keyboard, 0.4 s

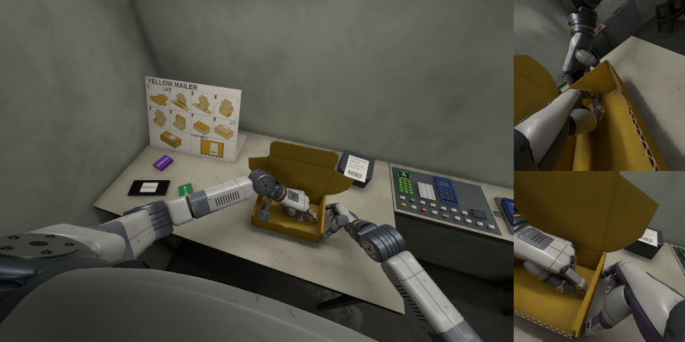R 229 646 286, -44 89 13, 29 0 96, 67, tips 13 -12 123, 14 97 126, 7 44 74, -10 40 66, -22 39 59. L 153 673 313, 21 98 -4, -97 21 15, 0, tips 32 -78 94, 27 -104 123, 5 -40 64, -10 -38 59, -22 -37 54. Head 18 52. Camera 1533, 0 79 62, 100 0 0

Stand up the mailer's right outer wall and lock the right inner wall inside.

R> x3 index 1 1 -1 L> index 1 -3 -1
